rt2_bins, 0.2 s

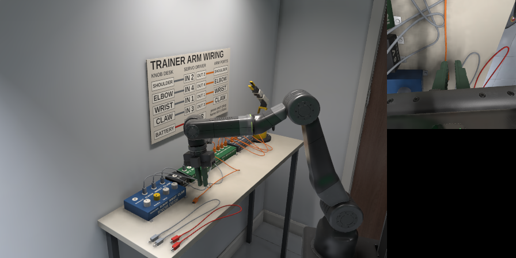R 560 104 877, -17 8 -98, -98 10 18, 12. Base. Camera 247 1079 1463, 32 -89 -34, -94 -33 -1

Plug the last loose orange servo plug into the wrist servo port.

0 131 132 119 133 132 118 228 128 128 128
